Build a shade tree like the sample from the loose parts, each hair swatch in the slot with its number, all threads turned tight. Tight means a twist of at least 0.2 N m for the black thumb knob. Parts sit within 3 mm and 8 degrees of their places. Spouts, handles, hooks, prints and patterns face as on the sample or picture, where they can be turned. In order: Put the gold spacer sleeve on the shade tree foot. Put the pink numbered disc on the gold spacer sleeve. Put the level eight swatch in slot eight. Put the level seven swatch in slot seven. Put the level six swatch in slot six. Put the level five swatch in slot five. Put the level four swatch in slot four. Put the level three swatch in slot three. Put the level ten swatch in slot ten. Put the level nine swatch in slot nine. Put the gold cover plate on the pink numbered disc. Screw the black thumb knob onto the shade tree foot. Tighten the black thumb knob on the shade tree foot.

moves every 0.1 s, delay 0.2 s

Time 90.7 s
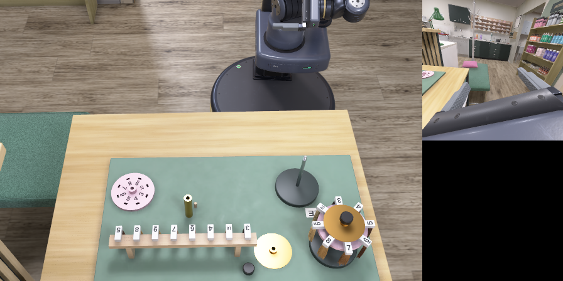C553 R548714537401507510506458591110e577671600

hold
R499500500
R498502500498501499500
R497506500496502497500
R495509500494503495500
R494513501492505493500
R493517501489507492500
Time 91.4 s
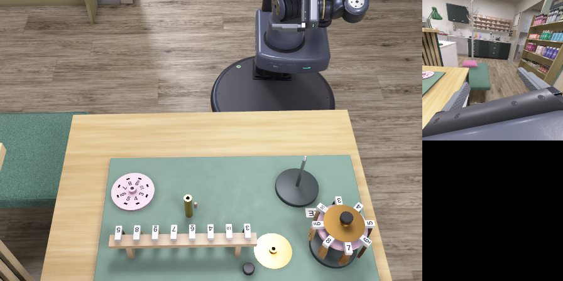C553 R547715537401510511507462592110e577672600

R492521501486509490500
R492524502483511489500
R492527502480514488500
R494529501479517487500
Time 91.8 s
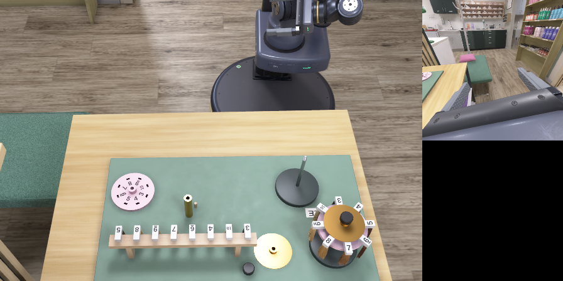C553 R544722537404523518512475596110e577672598

R496531500477520487500
R498532499474523487500
R501533497472528487500
R504531494472532487500
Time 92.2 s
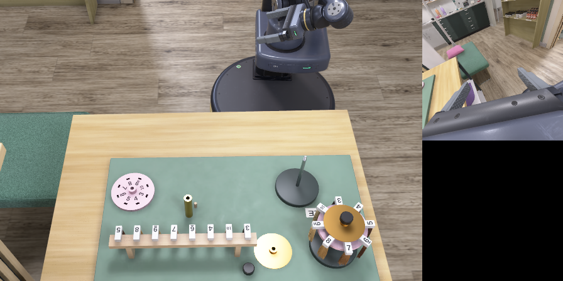C553 R541737537420551531539507592110e576672595

R506530491472535487500
R507528487471539488500
R508524483472543488500
R508519478474546488500
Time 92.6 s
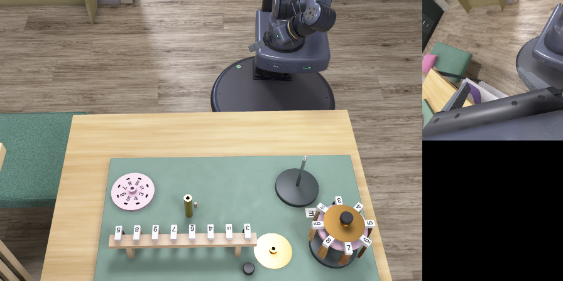C553 R543751534450579535581528552110e573673591

R506514473476549487500
R504510468478551487500
R501506464480553486500
R498500461482553484500
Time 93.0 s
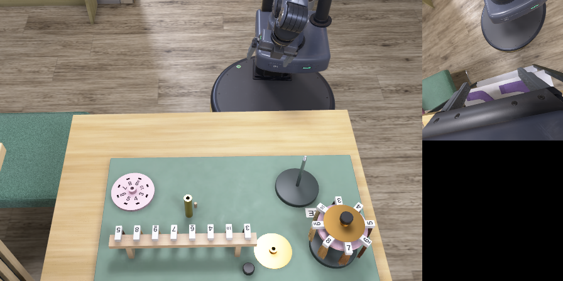C553 R546758525484595525597520485110e570673588

R493496459484553483500
R488493459487552482500
R484491460489550480500
R479488460490548478500
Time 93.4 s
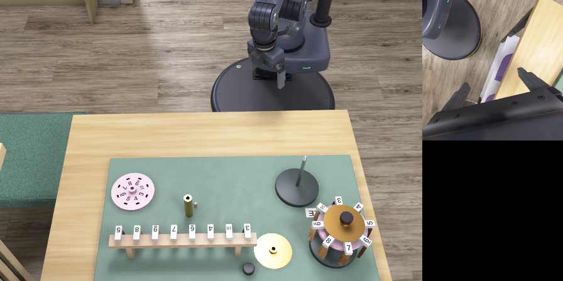C553 R544759506520598492546484413110e563675583

R475487462491546477500
R471487466492543477500
R469487470494539477500
R468487474494536478500
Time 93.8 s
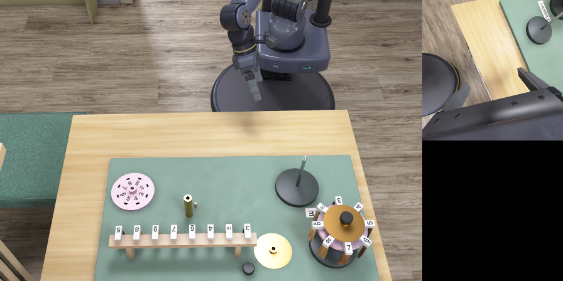C553 R535753488533585458470468410110e556677580

R469489479495532479500
R470490484495527481500
R471491487496523483500
R475492490496519485500
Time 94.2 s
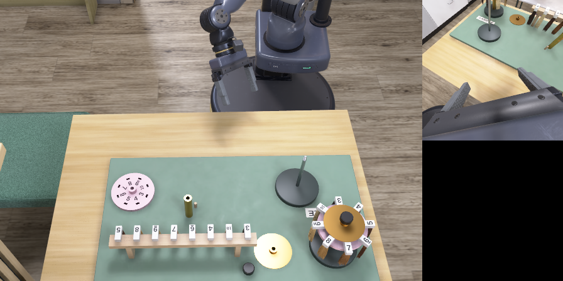C553 R520748478531569435421481442110e550679578

R481494493497515488500
R485495496498511492500
R491496498498507495500
R496498499
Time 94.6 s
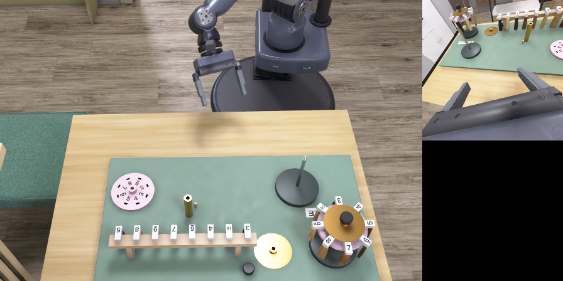C553 R511746474526560425407496465110e548680577

R499500500
hold
hold
hold
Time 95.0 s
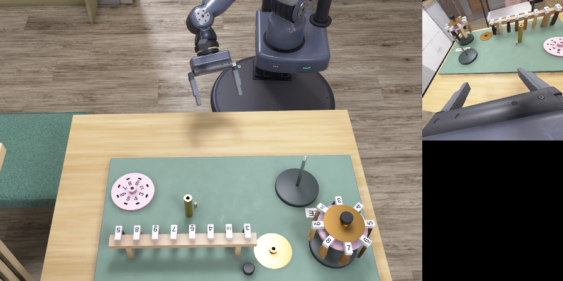C553 R508745473524558422404500470110e547681577

hold
R500499501
hold
R501499501
R501499501
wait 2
B501499500
B506495501
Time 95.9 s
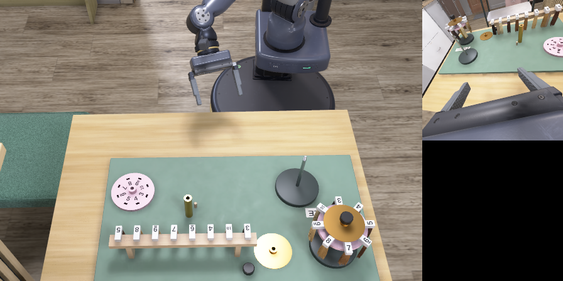C553 R508745473524558422404500470110e547681577

B516488503
B527479505
B536472507
B542468508
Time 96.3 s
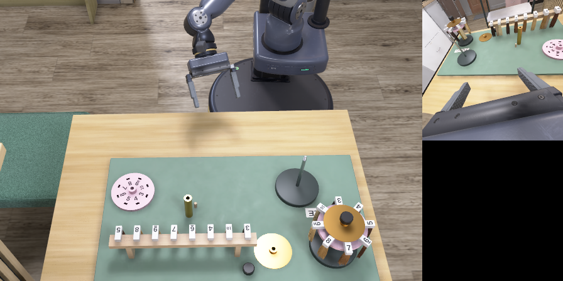C553 R505744467525558422405499470110e542681571

B546464509
B548463510
B547464510
B544466509
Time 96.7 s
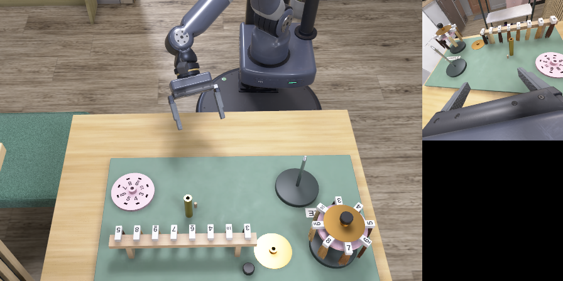C553 R492745446527558423406500467110e527681551

B538470507
B530477506
B521484504
B510492502
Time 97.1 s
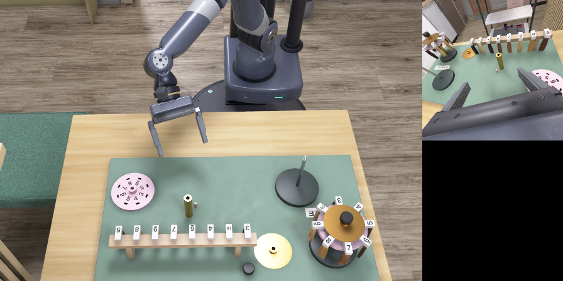C553 R482745427529558424406500465110e515681534

hold
hold
hold
hold
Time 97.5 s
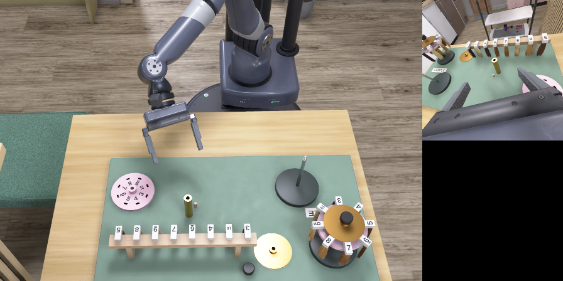C553 R481745425529558424407500464110e513681531

R501503497500500500460
R502507493500500500460
R503514487500500500460
R505521481500500500460
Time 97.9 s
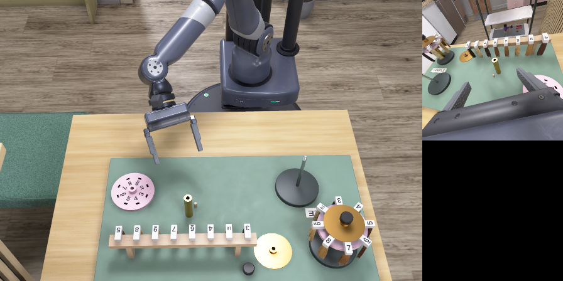C553 R482746424529558424407500464101e513681531

R507527476500500500460
R506530474500501500467
R506528479
R505523486
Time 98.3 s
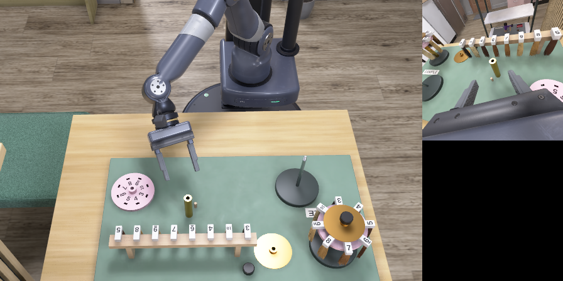C553 R484758413529558424406500465063e510687520

R502513492
R500506497
hold
R501501501
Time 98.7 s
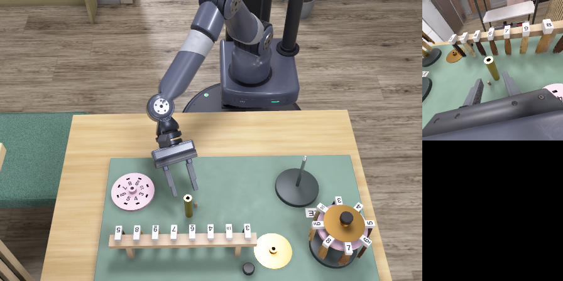C553 R485764408528558424406500465046e508690516

hold
hold
hold
R501502495
R503505489500500500488
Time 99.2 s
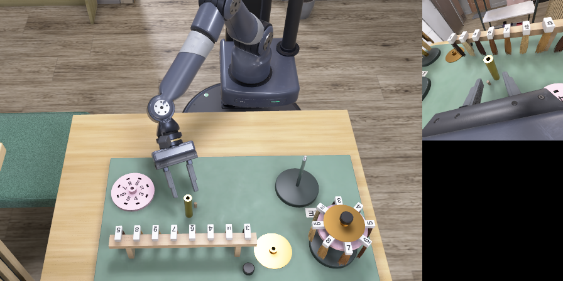C553 R485765408528558424406500465046e508690515

R506509483
R507510480
R506507482
R504503488
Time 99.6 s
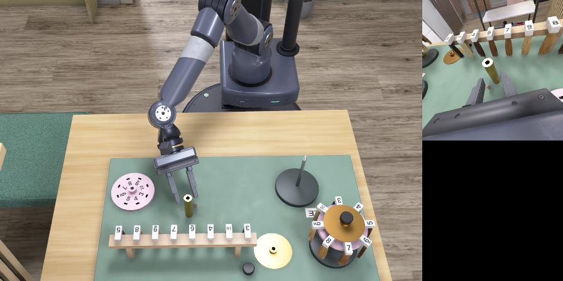C553 R487768402529558424406500465034e508694510

R502500494
hold
hold
R500499501500499500481
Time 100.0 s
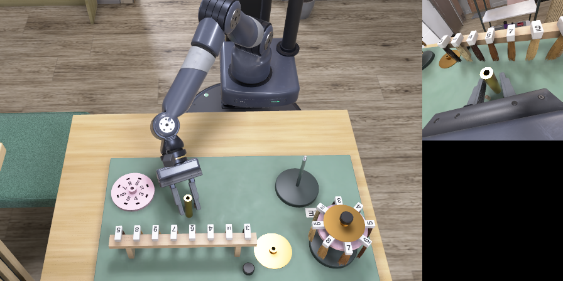C553 R488770398528558424406500465034e508696508

hold
hold
hold
hold
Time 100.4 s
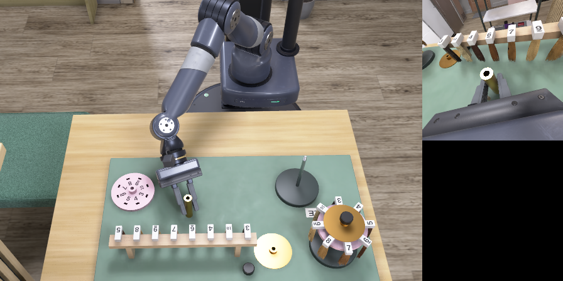C553 R488770398529558424407500464019e508697507

R500499501499500500495
hold
hold
R500492501
R501484501
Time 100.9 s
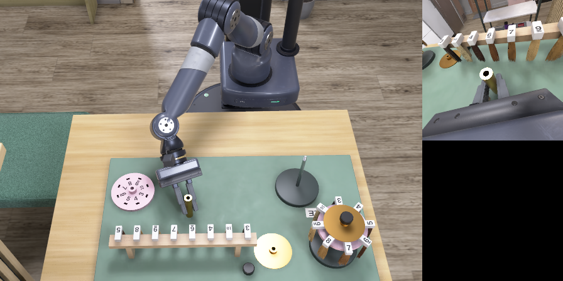C553 R488770398529558424407500464019e508697507

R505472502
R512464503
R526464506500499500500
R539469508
